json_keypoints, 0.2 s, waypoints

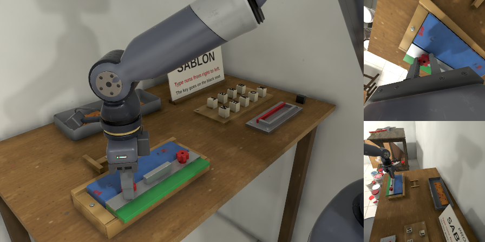R 448 326 68, 0 0 -100, 80 -60 0, 26. Base. Camera 44 571 455, 64 -61 -47, -69 -72 -1
{"arm": {"points": [448.8, 325.5, 188.4, 430.0, 339.7, 68.5, 467.0, 311.7, 68.3]}, "base": [0.0, 0.0, 0.000]}

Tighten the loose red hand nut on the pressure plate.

{"arm": {"points": [447.9, 325.6, 189.0, 425.9, 342.5, 69.1, 469.4, 308.1, 69.0]}, "base": [-0.2, 0.4, 0.000]}
